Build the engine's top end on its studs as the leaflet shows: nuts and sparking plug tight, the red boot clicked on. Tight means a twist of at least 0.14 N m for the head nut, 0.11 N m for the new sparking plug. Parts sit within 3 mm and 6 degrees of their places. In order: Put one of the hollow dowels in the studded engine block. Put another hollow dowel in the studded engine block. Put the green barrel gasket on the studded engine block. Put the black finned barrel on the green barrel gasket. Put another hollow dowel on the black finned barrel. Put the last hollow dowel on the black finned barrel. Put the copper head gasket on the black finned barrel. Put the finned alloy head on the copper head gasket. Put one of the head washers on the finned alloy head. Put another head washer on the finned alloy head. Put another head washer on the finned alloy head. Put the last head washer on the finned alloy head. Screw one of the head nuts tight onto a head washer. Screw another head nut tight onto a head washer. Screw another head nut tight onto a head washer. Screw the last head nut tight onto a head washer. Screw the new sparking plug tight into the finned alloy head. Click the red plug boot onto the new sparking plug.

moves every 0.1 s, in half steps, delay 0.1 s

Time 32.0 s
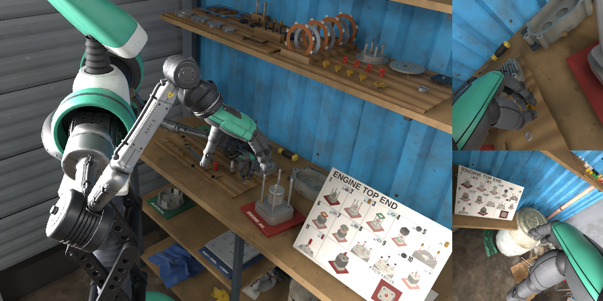C532 R509620433501600500599499513096t515488623i521606624m504606625r487607622l472604602e439637401 L530739595500600500422500437003t515462625i524443625m506444626r490459560l478460554e433693618

L537398463500518500500
L541396459500520500500
L548406452500524503500
L554420444500528503500
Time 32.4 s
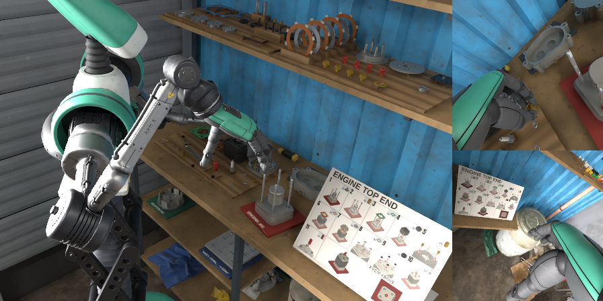C532 R509620433501600500599499513096t515488623i521606624m504606625r487607622l472604602e439637401 L537721588500600500415500448003t515462625i524443625m506444626r490459560l478460554e441690617

L563438435500534500500
L571454430499538499500
L577470424500540500500
L578480423500540500500t500492498m500505498
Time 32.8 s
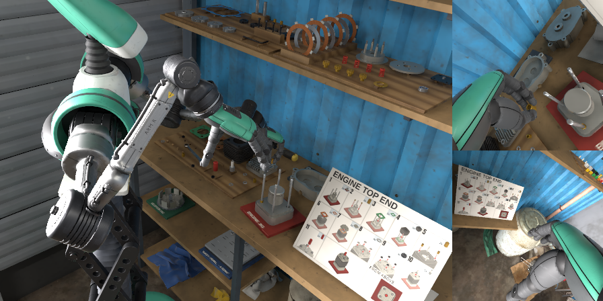C532 R509620433501600500599499513096t515488623i521606624m504606625r487607622l472604602e439637401 L552708572499600501403499475003t515462625i524443625m506444626r490459560l478460554e459683608

L570488431499536499500t500491497i499504499r500499499l501499499
L555494445499528499500r499499498
L536498465499518499500l500499498
L520500480499510499500
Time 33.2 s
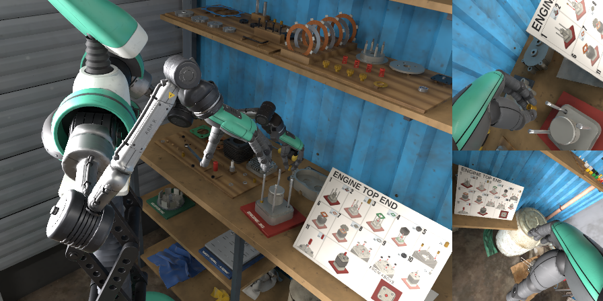C532 R509620433501600500599499513096t515488623i521606624m504606625r487607622l472604602e439637401 L564706560499600501400499494003t515461625i524443626m506444626r490458559l479459553e467678601

L507502493i499505498
L503502497499502499500t500494498i499504499m500504498l501500500
Lr500500501l501500501
Lt500493498i499503499l501501501
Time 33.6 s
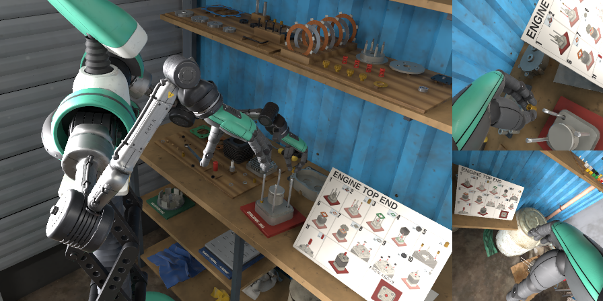C532 R509620433501600500599499513096t515488623i521606624m504606625r487607622l472604602e439637401 L565706558499600500400499498003t515462625i524443626m507444626r490458558l478459552e469677599

L500502500500500497500l500501501
L497510494501500496500
L494520491503500494500
L494526489503500494500e491508503
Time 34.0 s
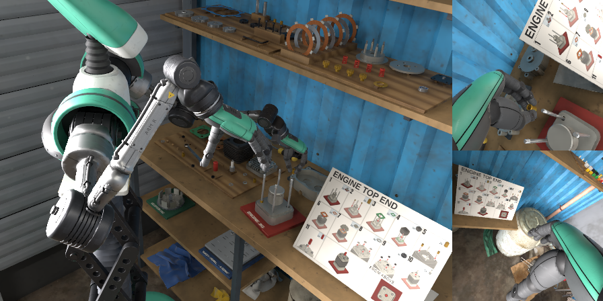C532 R509620433501600500599499513096t515488623i521606624m504606625r487607622l472604602e439637401 L565708558501600501400501498003t515462625i524443625m507445626r490458559l478460553e468678599

L497524491501500496500
L499514496
hold
hold
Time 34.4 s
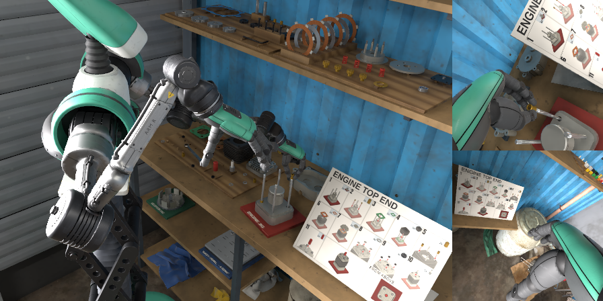C532 R509620433501600500599499513096t515488623i521606624m504606625r487607622l472604602e439637401 L565712556504600502400504498003t515462625i524443625m507445626r490458559l478460553e467679599

hold
L500502503
L501506504
L503510503
L501510501
L500508500
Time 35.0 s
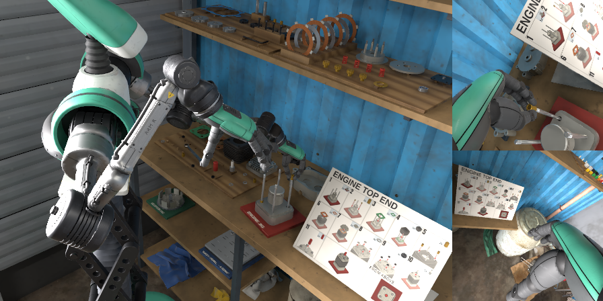C532 R509620433501600500599499513096t515488623i521606624m504606625r487607622l472604602e439637401 L565713557504600502400504498003t515462625i524443625m507445626r490458559l478460553e466679599

hold
hold
hold
L500506500
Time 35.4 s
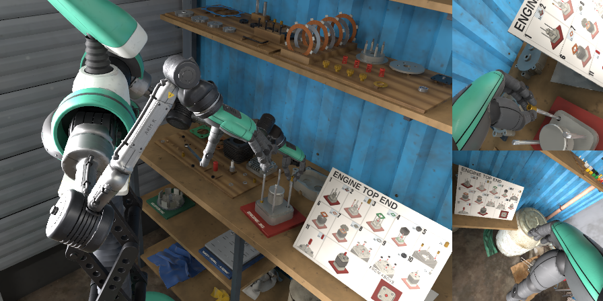C532 R509620433501600500599499513096t515488623i521606624m504606625r487607622l472604602e439637401 L565714557504600502400504498003t515462625i524443625m507445626r490458559l478460553e466680599

L500514500
L499526501
L500534500
L500538500
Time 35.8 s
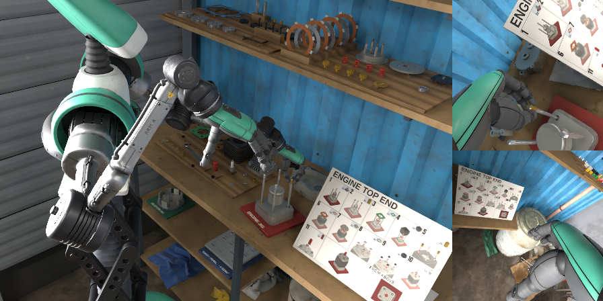C532 R509620433501600500599499513096t515488623i521606624m504606625r487607622l472604602e439637401 L565718557504600502400504498003t515462625i524443625m507445626r490458559l478460553e466680599

L499536501
L499528501
L500520500t500494498i500502499m500502499
L500510500t500498500i500501500m500501500
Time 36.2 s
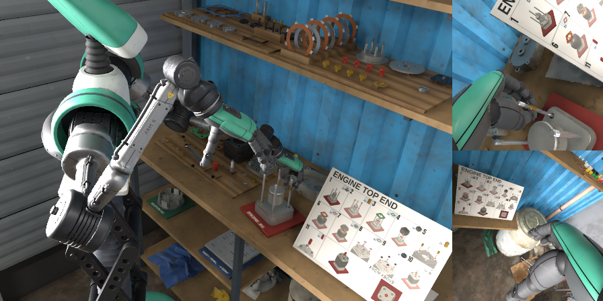C532 R509620433501600500599499513096t515488623i521606624m504606625r487607622l472604602e439637401 L565725557504600502400504498003t515462625i524443625m507445626r490458559l478460553e464682598

Lt500501500i500499500m500499500
Lt500502500
Lt500502500i500498500m500498500
Lt500502500i500497500m500498500
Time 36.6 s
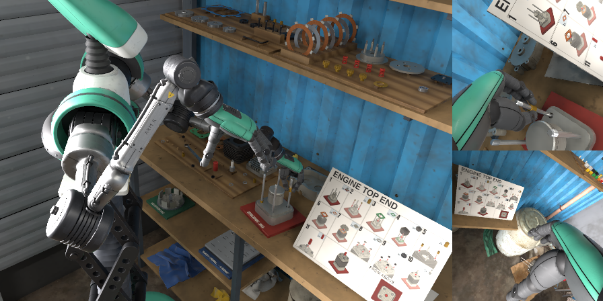C532 R509620433501600500599499513096t515488623i521606624m504606625r487607622l472604602e439637401 L565726556504600502400504498007t515464625i524442626m507443626r490458559l478460553e464682597

Lt500505500i500494500m500494500r500500501l500500501
Lt500507499i500494500m500493499r500500502l501501502
Lt500505499i500497500r500499503l501502503
Lm500498500r500499503l501502503
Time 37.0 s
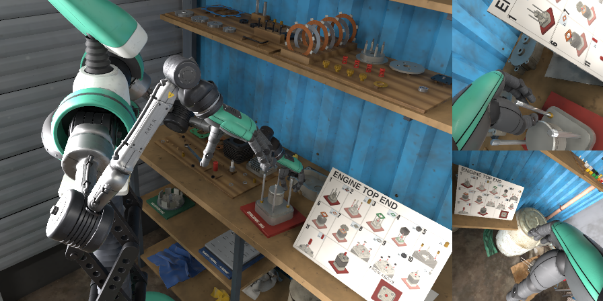C532 R509620433501600500599499513096t515488623i521606624m504606625r487607622l472604602e439637401 L565726556504600502400504498020t515470624i524436626m507436625r490458561l479461556e464682597

Lr500500502
Lr500500502l500500502
hold
Lr500501501
Lr500501501l501499501
hold
Lr500501501
L500496500
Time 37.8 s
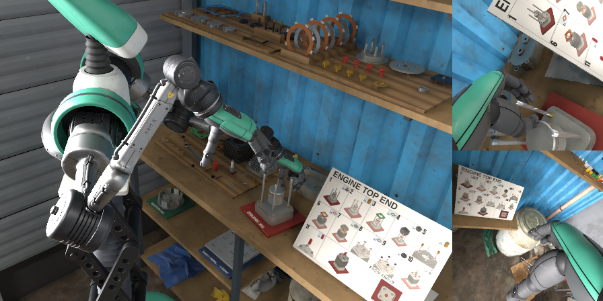C532 R509620433501600500599499513096t515488623i521606624m504606625r487607622l472604602e439637401 L565726557504600502400504498020t515471624i524436625m507436626r490459565l479461559e464682597

L500474500r500501501
L500448500
L500434500
L500438500
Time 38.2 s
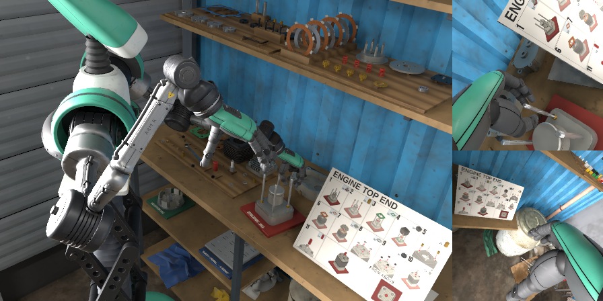C532 R509620433501600500599499513096t515488623i521606624m504606625r487607622l472604602e439637401 L565719557504600502400504498020t515471624i524436625m507436626r490460566l479461559e465681598

L500462500
L500486500
L500498500
hold
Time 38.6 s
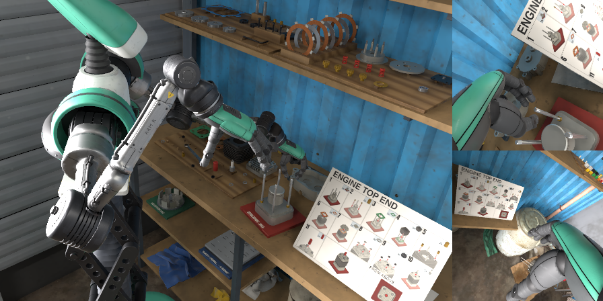C532 R509620433501600500599499513096t515488623i521606624m504606625r487607622l472604602e439637401 L565712557504600502400504498020t515471624i524436625m507436626r490460566l479461559e466679599

hold
Lt500504501i499494501m499504497
Lt500516503i498480503m498515485
Lt500530501i496469501m499521468
Lt501533498i494468497m500513461
Lt500525496i494479495m501505467
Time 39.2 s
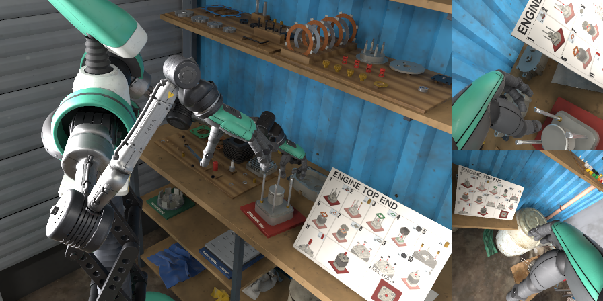C532 R509620433501600500599499513096t515488623i521606624m504606625r487607622l472604602e439637401 L565712557504600502400504498039t515487627i522415628m505452608r490460566l479461559e466679599

Li495490497m501500483
Lm501500493
hold
Lm500500499
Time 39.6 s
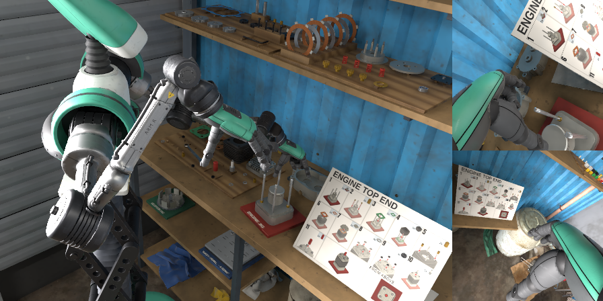C532 R509620433501600500599499513096t515488623i521606624m504606625r487607622l472604602e439637401 L565712557504600502400504498071t515512623i515395624m506456575r490460566l479461559e466679599

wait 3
L493494510500498500500t500494502i500507502
L486490523t500488502i500512502
L473486541500494500500t500485500i500516498
L460484559500490500500i500512494
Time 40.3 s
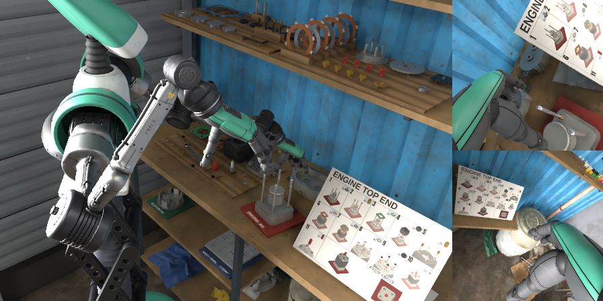C532 R509620433501600500599499513096t515488623i521606624m504606625r487607622l472604602e439637401 L563711560504600502400504497058t515503625i515405626m506456574r490460566l479461559e464681602

L447484583499488501500t500493494i500510488e456512566
L437488599499488501500t500491488i501511485e444510577
L433496606500486503500t501489484i501511489e433508577
L430506606500484503500t501490488i501510495e426506573
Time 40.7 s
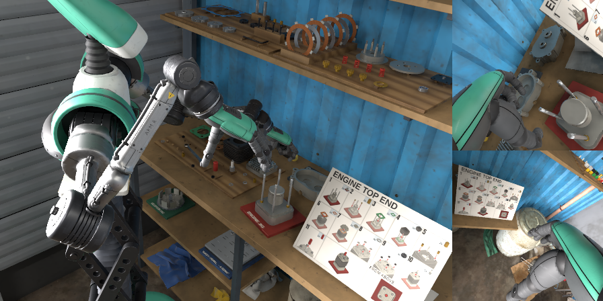C532 R509620433501600500599499513096t515488623i521606624m504606625r487607622l472604602e439637401 L554708575504600502401504489038t515491619i515420613m506456574r490460566l479461559e456683613

L430516606500484503500t502488494i501506499
L430524606500484503500t500495499i500501499
L431526607499486501500t500499499i501504499m500500498r500500499l500500499
L432526607499486501500t500502499i500502500m500500499r500500501l500500501
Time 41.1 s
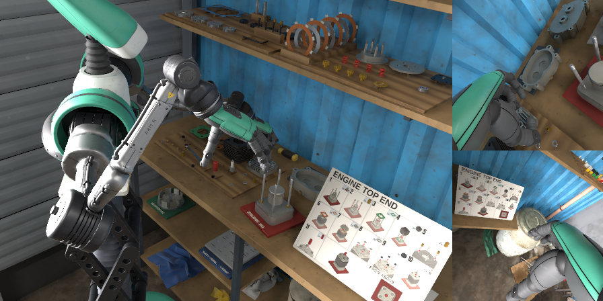C532 R509620433501600500599499513096t515488623i521606624m504606625r487607622l472604602e439637401 L539711597503600502403503478020t517478607i517429608m506456574r490460566l479461559e439683628

L430526606500484503500t501498499m500500501r500500501
L430526606500484503500m500500501l500500501
L430526606500486500500t500499500
L432526604500486500500t500499499i501503499m500500499r500500499l500500499
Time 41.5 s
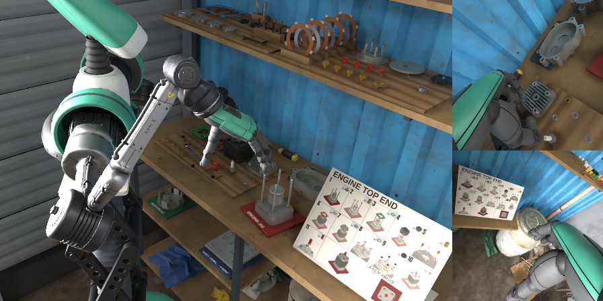C532 R509620433501600500599499513096t515488623i521606624m504606625r487607622l472604602e439637401 L525717619502600501406502467019t517477606i517431608m506457574r490460566l479461560e420677640

L432526604500486503500t500498500i500500501m499500500
L433526606500484503500i500501500m500500499
L433526606499484501500i499499501m500500501
L432528604499486501500i500499500r500500501
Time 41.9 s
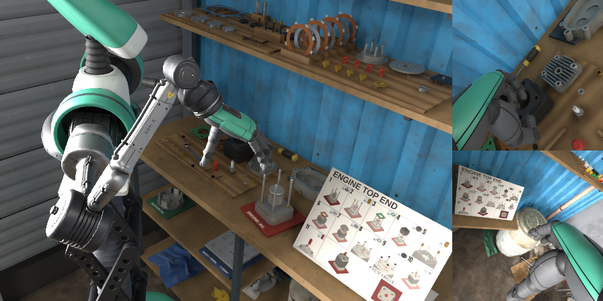C532 R509620433501600500599499513096t515488623i521606624m504606625r487607622l472604602e439637401 L509723644501600501410502456016t517475606i517432608m506457574r490460566l478461559e400664648

L432528604501486501500
L432528604501484501500
L432530604500484503500
L433534603500486503500
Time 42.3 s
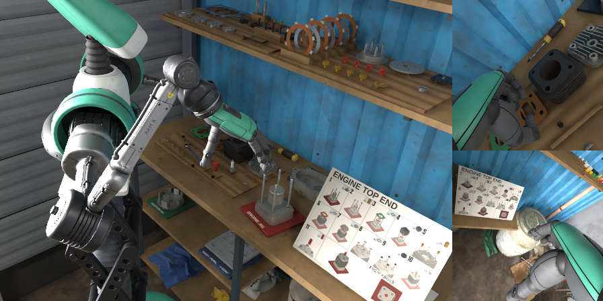C532 R509620433501600500599499513096t515488623i521606624m504606625r487607622l472604602e439637401 L496728664501600501415501448016t517475606i517431608m506457575r490460566l478461559e391662646

L434542601501486501500e479496493
L436550597501486501500
L440556590500486500500
L446560582500488500500
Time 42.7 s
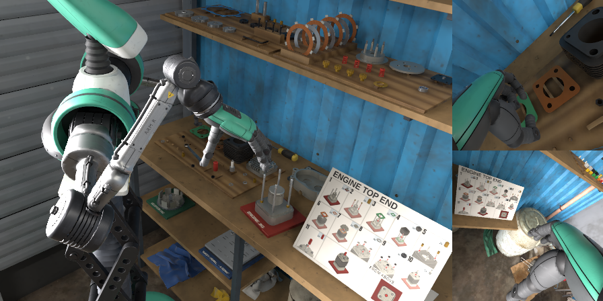C532 R509620433501600500599499513096t515488623i521606624m504606625r487607622l472604602e439637401 L482737685500600500421500439016t517475606i517431608m506457575r490460566l478461559e387662644

L456554566501490501500
L467546549501492501500
L481534530
L491522514
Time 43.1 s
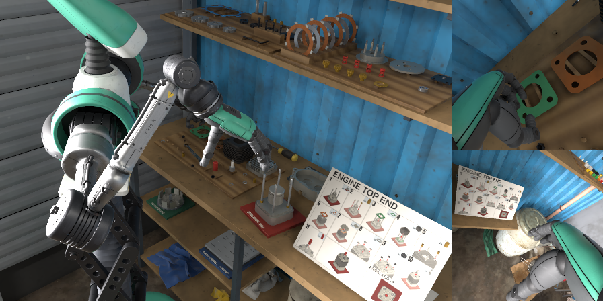C532 R509620433501600500599499513096t515488623i521606624m504606625r487607622l472604602e439637401 L472749700499600500426499433016t517475606i517431608m506457575r490460566l478461559e390664645

hold
hold
hold
L503506497
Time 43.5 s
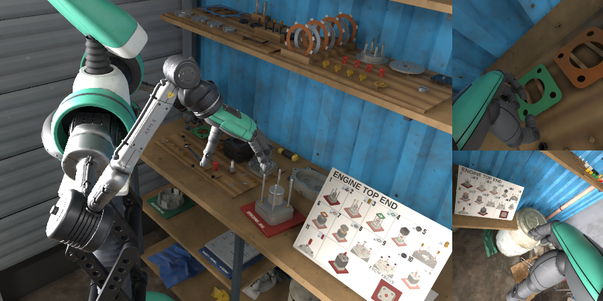C532 R509620433501600500599499513096t515488623i521606624m504606625r487607622l472604602e439637401 L472751701499600500426500433016t517475606i517431608m506457575r490460566l478461559e390664645

L506514497
L509524497
L511528497
L507524499
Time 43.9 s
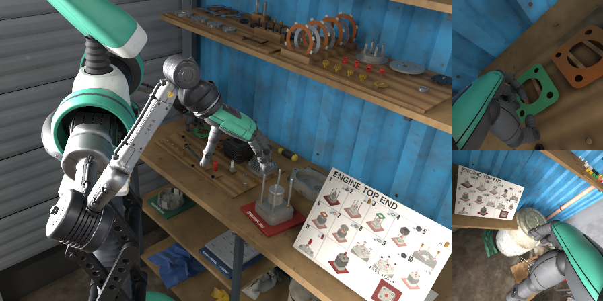C532 R509620433501600500599499513096t515488623i521606624m504606625r487607622l472604602e439637401 L473755701499600500426499433016t517475606i517431608m506457575r490460566l478461559e393667644

L503516500
hold
hold
hold
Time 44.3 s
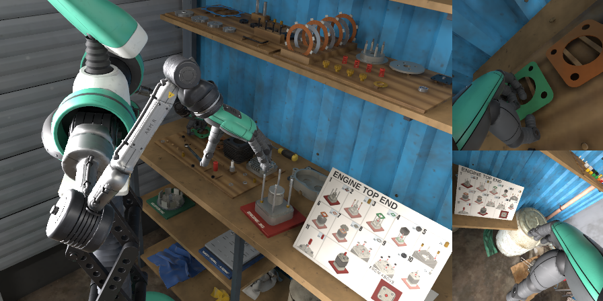C532 R509620433501600500599499513096t515488623i521606624m504606625r487607622l472604602e439637401 L474758701499600500426500433016t517475606i517431608m506457575r490460566l478461559e394669643

L500502500
L500506500
L499508501
L499508501
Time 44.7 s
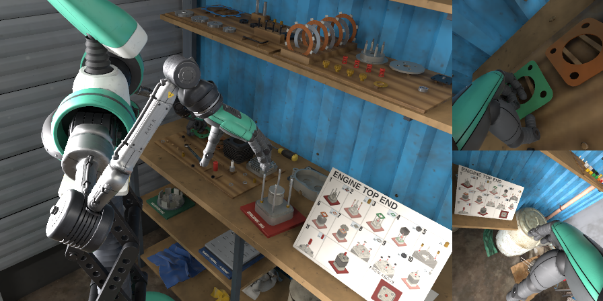C532 R509620433501600500599499513096t515488623i521606624m504606625r487607622l472604602e439637401 L474759701499600500426500433016t517475606i517431608m506457575r490460566l478461559e395669643

L500508500
L500508500
L500508500
L500508500
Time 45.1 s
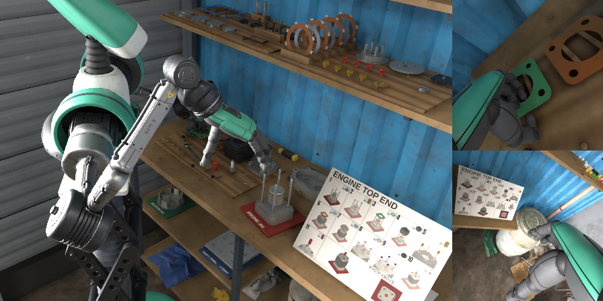C532 R509620433501600500599499513096t515488623i521606624m504606625r487607622l472604602e439637401 L474761701500600500426500433016t517475606i517431607m506457575r490460566l478461559e396670643

L500498500
L499498499
hold
hold
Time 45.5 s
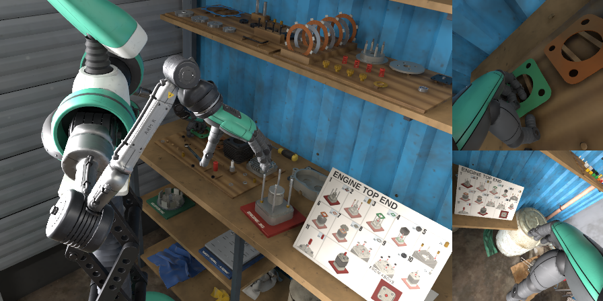C532 R509620433501600500599499513096t515488623i521606624m504606625r487607622l472604602e439637401 L473761701499600500426500433016t517475606i517431608m506457575r490460566l478461559e395670643

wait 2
L500494500500498500500
L499490501499498499500t500498500i500503500
L500492503t500495500i500505500
Li500505500
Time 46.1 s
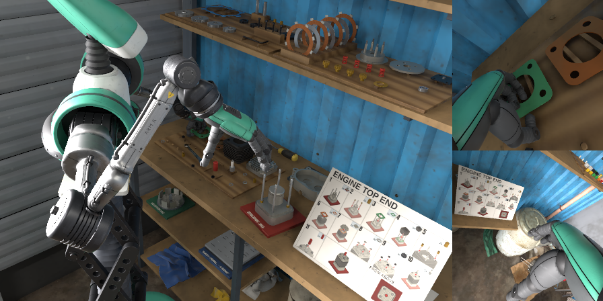C532 R509620433501600500599499513096t515488623i521606624m504606625r487607622l472604602e439637401 L473759701500600500427500432015t517474606i517433608m506457575r490460566l478461559e395670643

Li501505500
Li501505500
Lt501499500i501505500
Li500501499
